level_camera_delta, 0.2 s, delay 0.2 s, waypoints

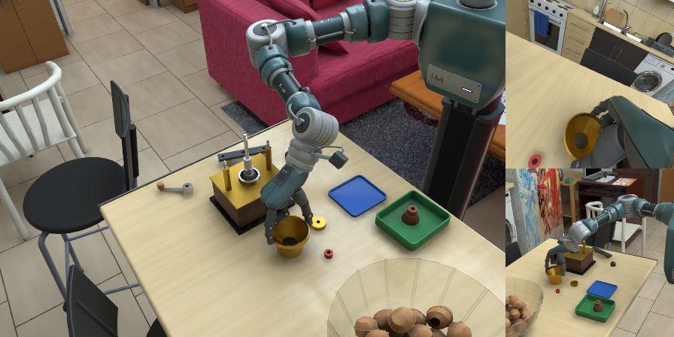R 26 735 611, 12 97 -22, -88 0 -47, 55, tips 15 -1 125, 15 93 126, 7 45 63, -10 41 57, -22 41 52. Camera 796, -5 67 74, 100 7 0

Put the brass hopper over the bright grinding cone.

R499478501500500500486t501519501i501480501m500500500r500500500l500501499
